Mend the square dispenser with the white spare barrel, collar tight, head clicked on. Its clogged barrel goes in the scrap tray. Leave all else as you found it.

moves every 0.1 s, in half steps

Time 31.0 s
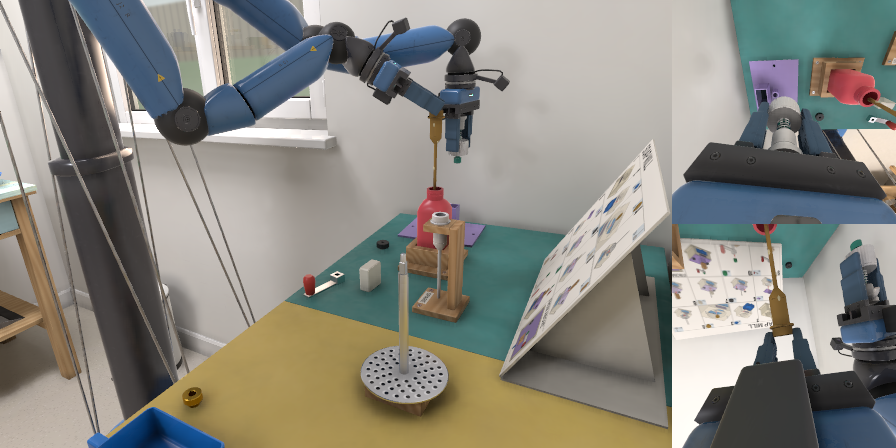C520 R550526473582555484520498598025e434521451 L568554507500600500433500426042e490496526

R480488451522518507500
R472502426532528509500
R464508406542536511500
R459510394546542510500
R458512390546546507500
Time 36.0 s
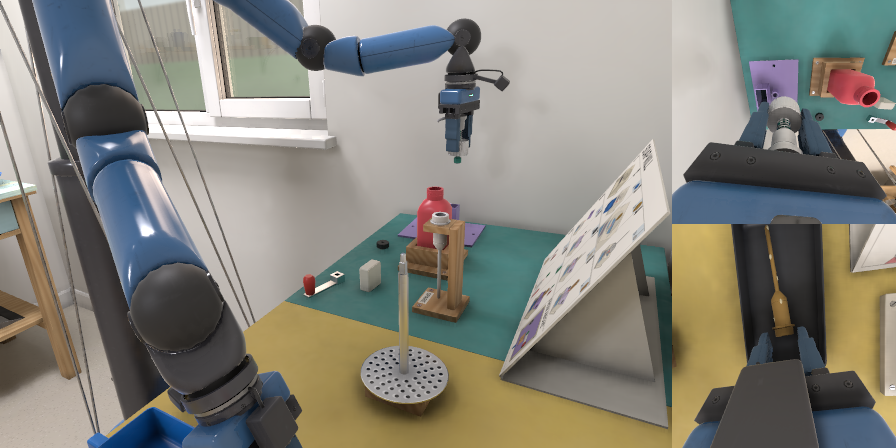C520 R487601325539590481455500411038e425517399 L568554507500600501433500426042e490496526

R500442506499498499500
R507446526498496491500
R517458552498496483500
R524462581497492476500
R528460601495490470507
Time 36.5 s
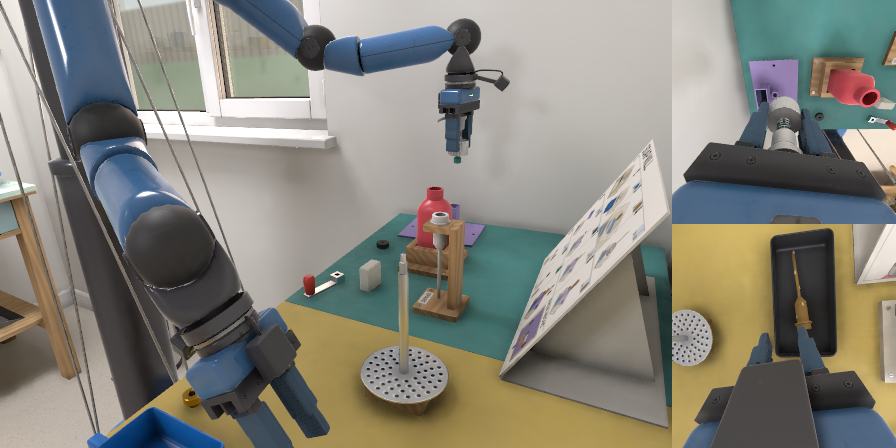C520 R490588335550585480459503409038e418523413 L568554507500600501433500426042e490496526

R529458611493490468500
R529460614495490470500
R530462615496488474500
R533462615496488477500
R536464613497490481500
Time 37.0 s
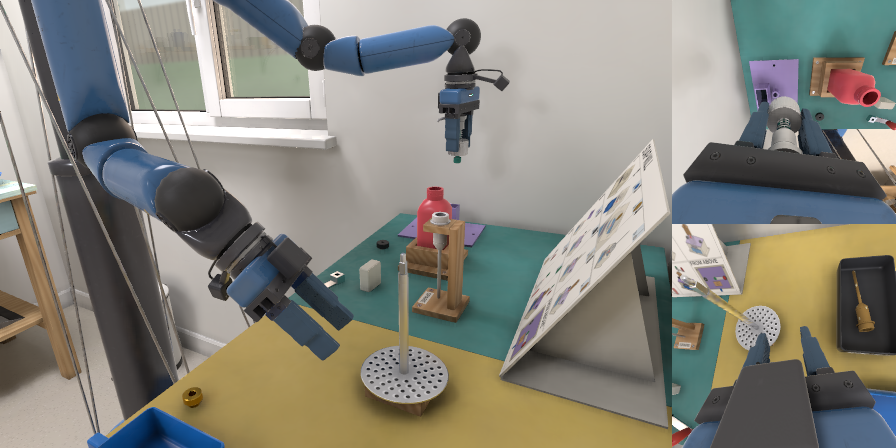C520 R499577366571568482469506405045e404528435 L567554507500600500433500426042e490496526

R538464611496490487500
R542464610498488491500
R548464610497488494500
R555464607497488497500
R557466602497486500500
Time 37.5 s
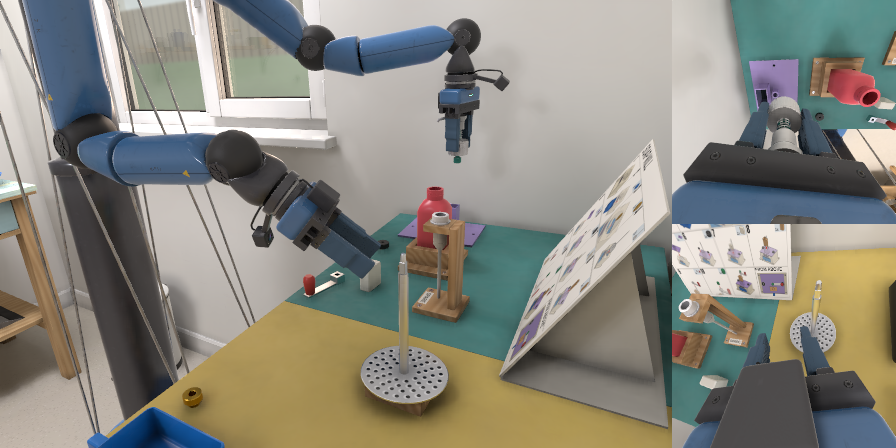C520 R511567396576563487479505402045e395527440 L567554507500600501433500426042e490496526

R562466600497486503500 L500500500
R568466597497486503500
R571466592497486503500
R570470588497488503500
R561476574497490500500
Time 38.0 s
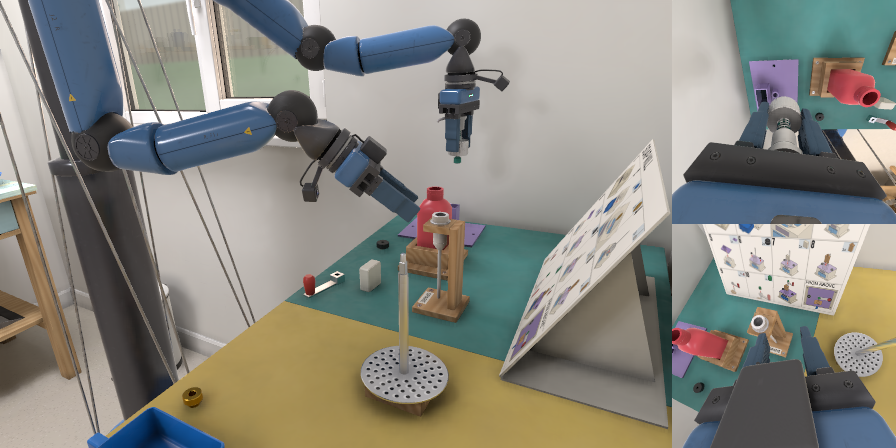C520 R530558421576565493490501400045e407528436 L568554507500600501433500426042e490496526

R553486557499492499500
R544506531500494500500
R533524510
R527530500
R521526500
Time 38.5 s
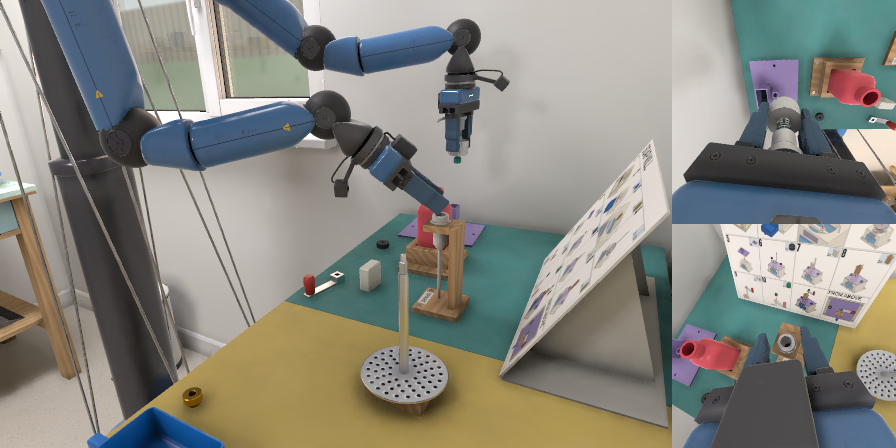C520 R542561429576565496494500400045e417527436 L568554507500600500433500426042e490496526

R511514501
hold
hold
R499498499
R499500499
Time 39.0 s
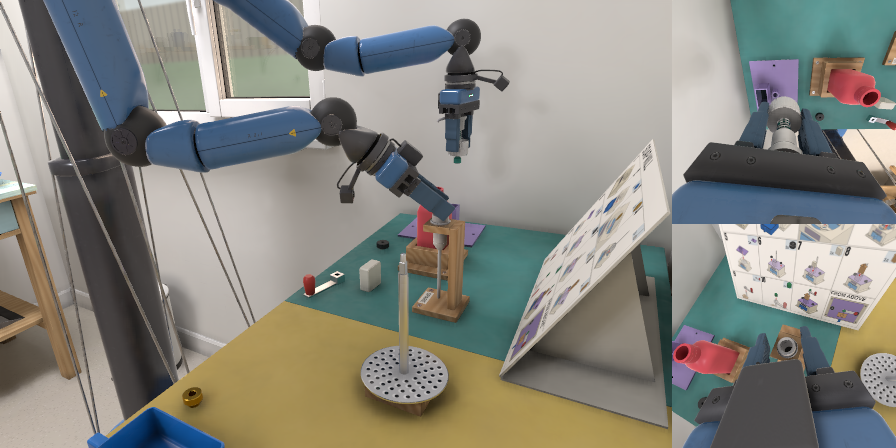C520 R543563429576564496495500400045e419526435 L567554507500600500433500426042e490496526

hold
R499500499
hold
hold
hold
R500506500
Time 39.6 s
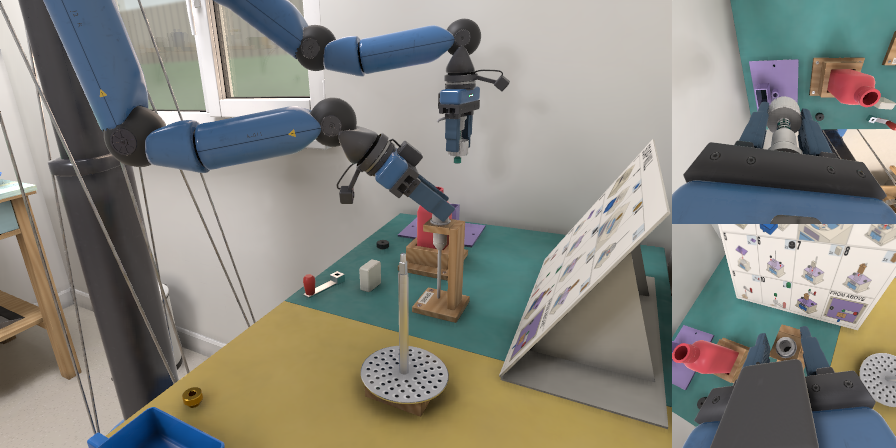C520 R543563429576565496495500400045e419526435 L568554507500600500433500426042e490496526

R500512500499500499494
hold
hold
hold
R499500501500500500494
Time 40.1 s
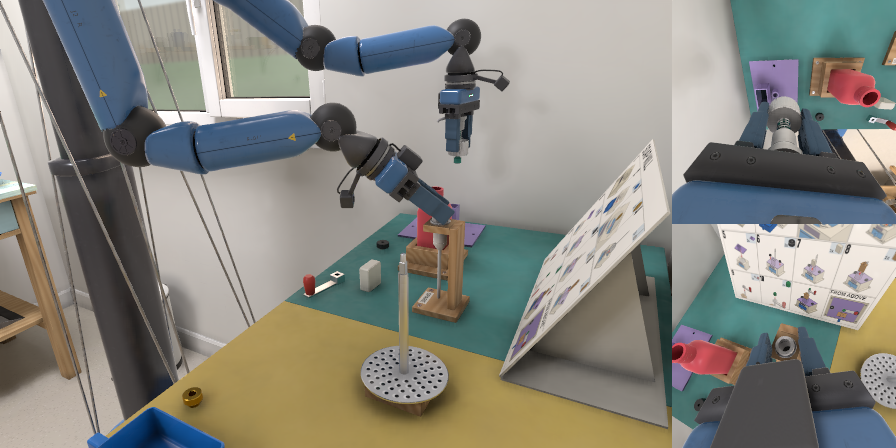C520 R543564429577564496495500400039e418526435 L568554507500600500433500426042e490496526

hold
R499500499500500500494
R499500499
R500500500500500500494
hold
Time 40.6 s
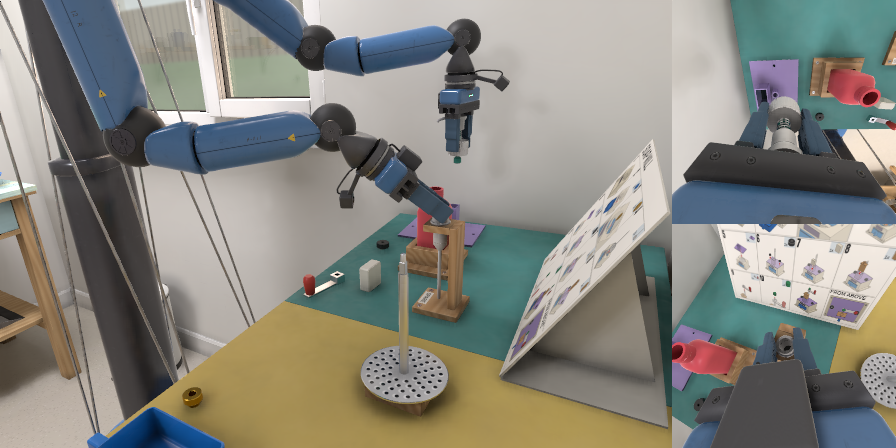C520 R543564428577564496495500400026e418526435 L567554507500600500433500426042e490496526

R500496500
R499482501
R500464500500500500494
R500444500
R500426500
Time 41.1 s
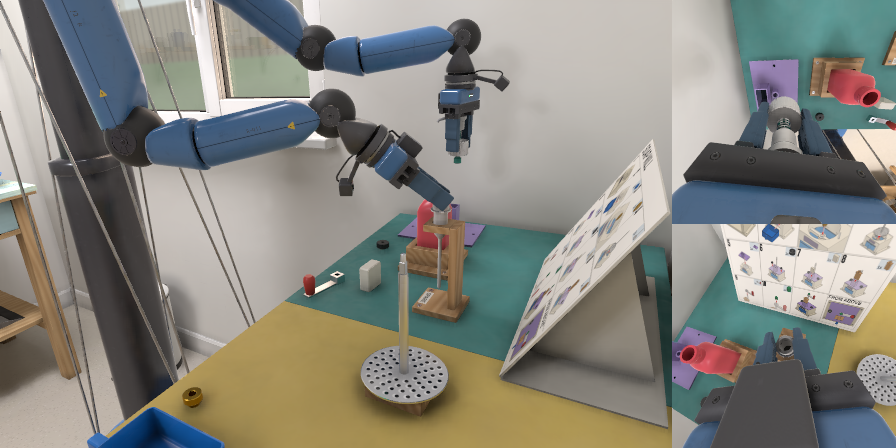C520 R543557429577564496495500400026e419526435 L568554507500600500433500426042e490496526

R500404500
R500388500
R500386500
R501396504
R506416524500498500500
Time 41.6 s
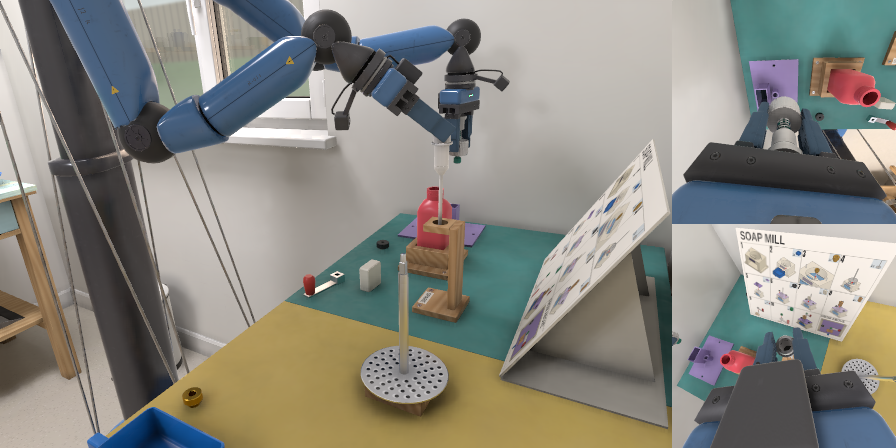C520 R543529429577564496495500400026e426525435 L567554507500600500433500426042e490496526

R508436551500496500500
R512446580500492500500
R514454603500490500500
R516474617500490500500
R516498620500490500500
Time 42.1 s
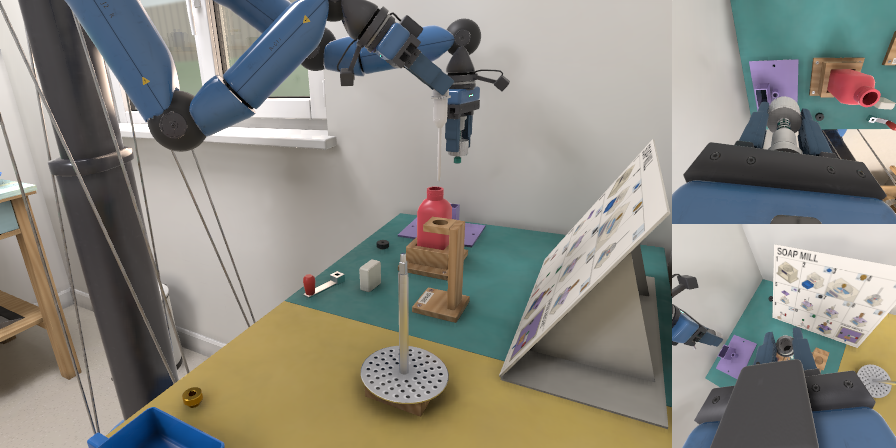C520 R547516452577564501502500400026e436522441 L568554507500600501433500426042e490496526

R515518613500490500500
R512532597500490500500
R508534566
R504530534501496499500
R501516513
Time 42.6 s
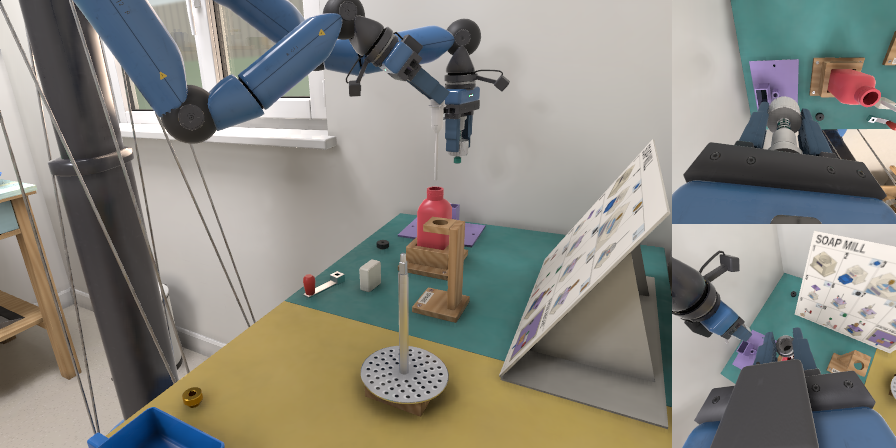C520 R550523474576564506508499400026e437520448 L568554507500600500433500426042e490496526

hold
R499500499
hold
R499502501
R499514501
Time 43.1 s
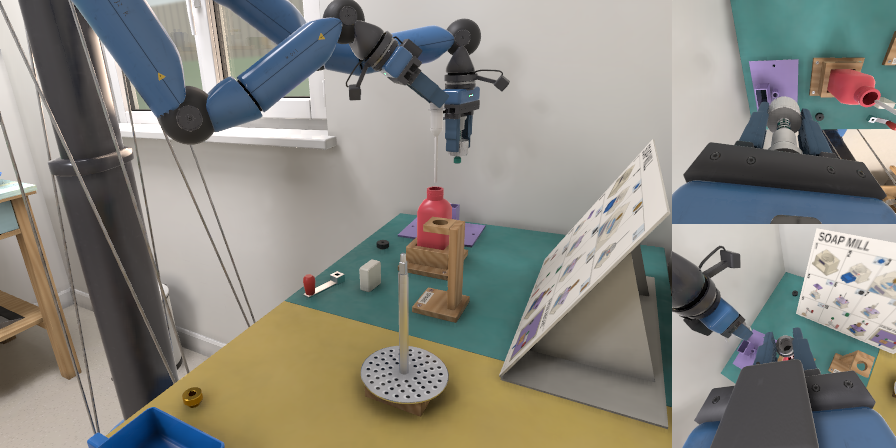C520 R550524474577564506509500400026e437520448 L567554507500600500433500426042e490496526

R500530500
R500546500
R500560500
R500572500
R500578500
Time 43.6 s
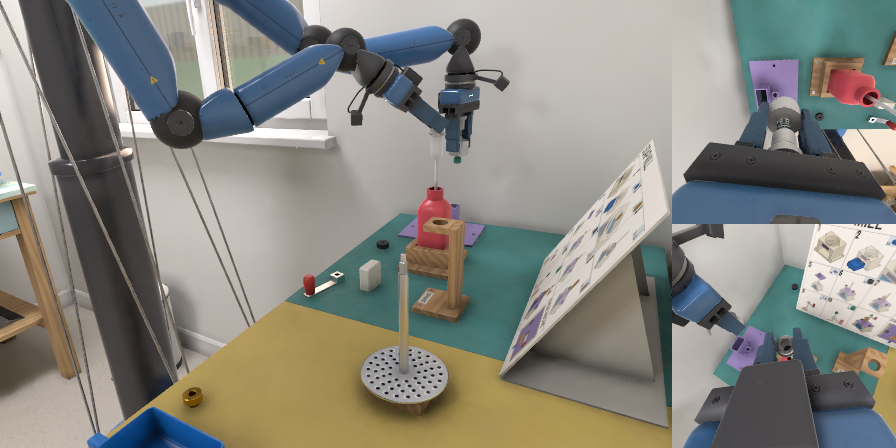C520 R551538475577564506509500400026e433522446 L567554507500600500433500426042e490496526

R497576500
R497568500
R499554501
R499542501
R499536499
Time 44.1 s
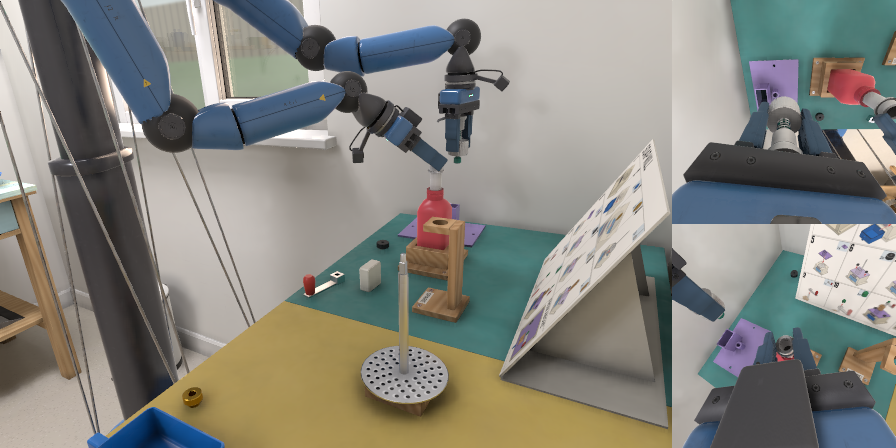C520 R550555475577564506509500400026e430523445 L568554507500600500433500426042e490496526

R499536499
R499532499
R499526501
R499514501
R500504500
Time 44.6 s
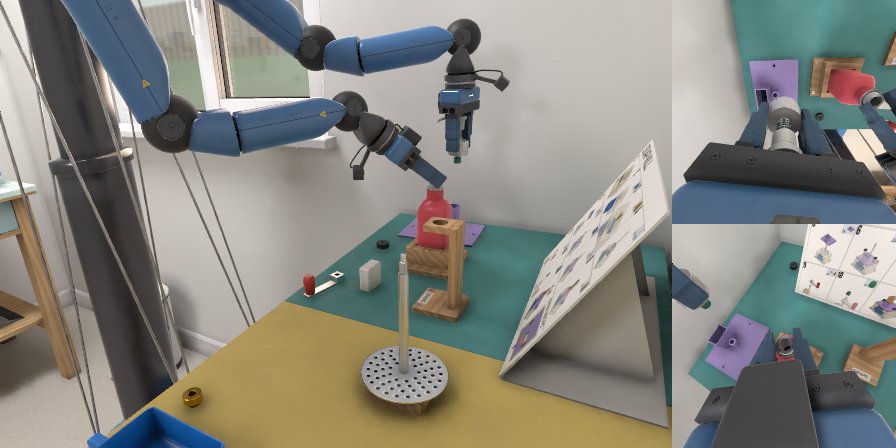C520 R550563475577564506509500400026e430523445 L568554507500600500433500426042e490496526

R500502500
hold
hold
R500500500500500503520
hold
R500502500500500500500
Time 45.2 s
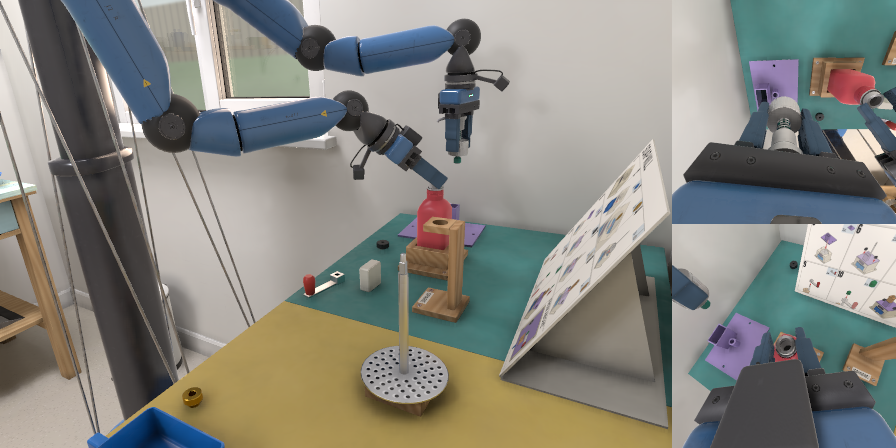C520 R550563475576565506508500400040e430523445 L568554507500600500433500426042e490496526

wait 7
R500498500
hold
R499498501
hold
hold
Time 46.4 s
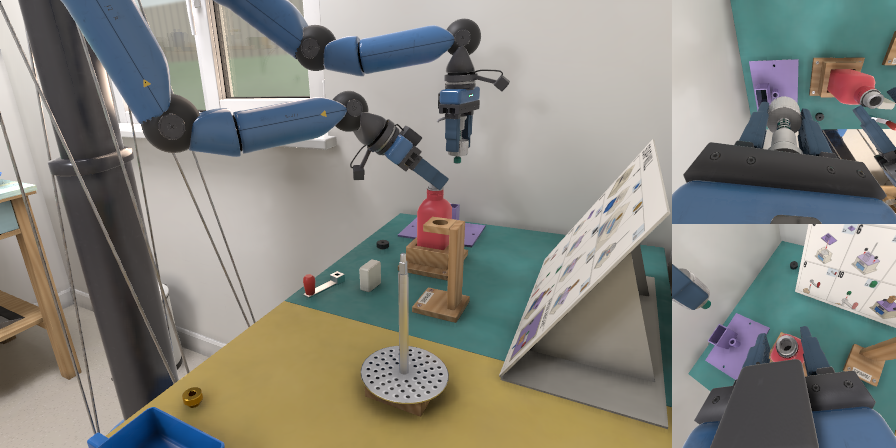C520 R550563475576564506509500400046e430523445 L567554507500600500433500426042e490496526

R490486498
R479472497 L497498497
R462466496500496500500 L485498484
R444468491500492500500 L472498466
R420476486501488501500 L455498444500498500500
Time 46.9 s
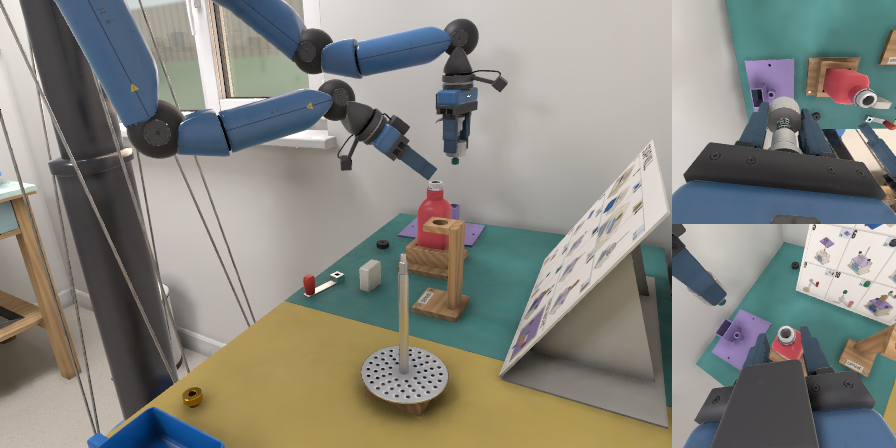C520 R542557474576564509511500401046e422525443 L565554503500600500433500426042e487498524

R403482485500482503500 L443496427
R403488485500480500500 L438498424
R413492487500482500500 L440498427499498501500
R437494492500486500500 L455500444
R462496496500490497500 L470500463
